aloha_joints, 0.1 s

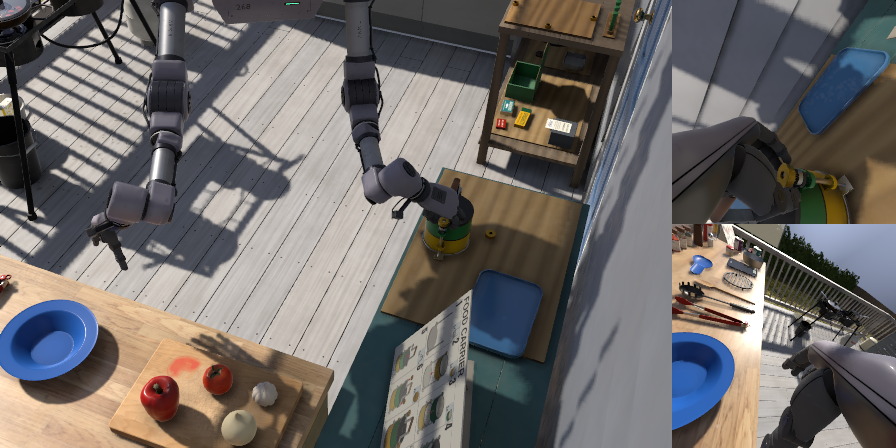R joints 53 6 34 -20 -109 142, 576 -420 261, 13 -3 -99, -84 -53 -9, 96, tips 15 -12 123, 26 105 124, 5 106 125, -16 106 122, -40 102 103. L joints 19 0 64 -46 -85 62, 481 395 151, -33 22 -92, -43 -90 -6, 32, tips 15 -23 124, 23 -70 125, 5 -70 125, -11 -40 66, -27 -38 59. Torso joints 708. Base. Camera 1771 -82 1500, -70 10 -71, 14 99 1
[0.324, -0.005, 1.123, -0.807, -1.487, 1.085, 0.33, 0.015, -0.023, 0.124, 0.023, -0.070, 0.125, 0.005, -0.070, 0.125, -0.011, -0.040, 0.066, -0.027, -0.038, 0.059, 0.919, 0.106, 0.586, -0.347, -1.896, 2.473, 1.00, 0.015, -0.012, 0.123, 0.026, 0.105, 0.124, 0.005, 0.106, 0.125, -0.016, 0.106, 0.122, -0.040, 0.102, 0.103, 0.708, 0.000, 0.000, 0.000]

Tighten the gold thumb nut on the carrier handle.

[0.528, 0.013, 0.814, -0.722, -1.705, 1.438, 0.25, 0.015, -0.027, 0.124, 0.023, -0.066, 0.125, 0.005, -0.065, 0.125, -0.012, -0.040, 0.066, -0.027, -0.038, 0.059, 0.916, 0.106, 0.589, -0.347, -1.899, 2.472, 1.00, 0.015, -0.012, 0.123, 0.026, 0.105, 0.124, 0.005, 0.106, 0.125, -0.016, 0.106, 0.122, -0.040, 0.102, 0.103, 0.708, 0.000, 0.000, 0.000]
